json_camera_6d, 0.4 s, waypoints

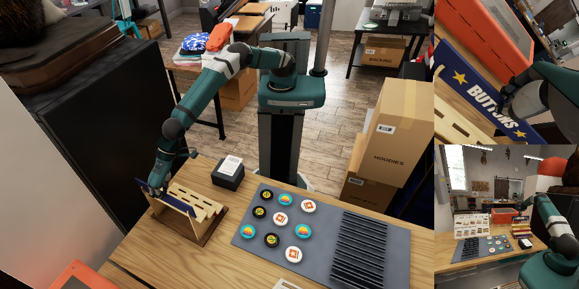R -191 169 907, -1 71 71, -54 59 -60, 3, tips 15 38 125, 24 56 126, 6 56 125. Base. Camera 1845, -13 -72 -68
{"arm": {"position": [-0.191, 0.169, 0.907], "rotation": [0.838, 0.394, -0.377, -0.545, 0.589, -0.597], "gripper": 0.003, "thumb": [0.015, 0.038, 0.125], "index": [0.024, 0.056, 0.126], "middle": [0.006, 0.056, 0.125]}, "base": [0.000, 0.000, 0.000]}

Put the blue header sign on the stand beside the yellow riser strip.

{"arm": {"position": [-0.188, 0.174, 0.912], "rotation": [0.838, 0.393, -0.377, -0.545, 0.589, -0.596], "gripper": 0.000, "thumb": [0.015, 0.040, 0.124], "index": [0.023, 0.054, 0.125], "middle": [0.006, 0.055, 0.124]}, "base": [0.000, 0.000, 0.000]}
